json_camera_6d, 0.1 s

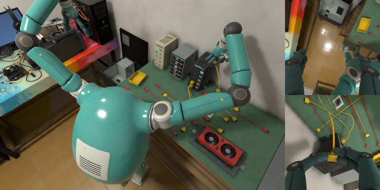R 415 -178 941, 4 48 87, -97 23 -9, 14, tips 0 -19 130, 12 10 130, -12 16 131. L -379 -364 943, 4 62 79, 91 30 -28, 126, tips 0 75 145, 12 -74 147, -12 -74 147. Base. Camera 1722, -4 -62 -79
{"right": {"position": [0.415, -0.178, 0.941], "rotation": [0.239, 0.845, -0.479, -0.970, 0.226, -0.085], "gripper": 0.014, "thumb": [0.000, -0.019, 0.130], "index": [0.012, 0.010, 0.130], "middle": [-0.012, 0.016, 0.131]}, "left": {"position": [-0.379, -0.364, 0.943], "rotation": [0.411, -0.729, 0.548, 0.910, 0.300, -0.285], "gripper": 0.126, "thumb": [0.000, 0.075, 0.145], "index": [0.012, -0.074, 0.147], "middle": [-0.012, -0.074, 0.147]}, "base": [0.000, 0.000, 0.000]}

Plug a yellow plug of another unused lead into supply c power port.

{"right": {"position": [0.386, -0.154, 0.952], "rotation": [0.113, 0.873, -0.474, -0.991, 0.131, 0.004], "gripper": 0.000, "thumb": [0.000, -0.007, 0.123], "index": [0.012, 0.003, 0.126], "middle": [-0.012, 0.005, 0.126]}, "left": {"position": [-0.379, -0.364, 0.942], "rotation": [0.411, -0.729, 0.547, 0.910, 0.300, -0.285], "gripper": 0.126, "thumb": [0.000, 0.075, 0.145], "index": [0.012, -0.074, 0.147], "middle": [-0.012, -0.074, 0.147]}, "base": [0.000, 0.000, 0.000]}
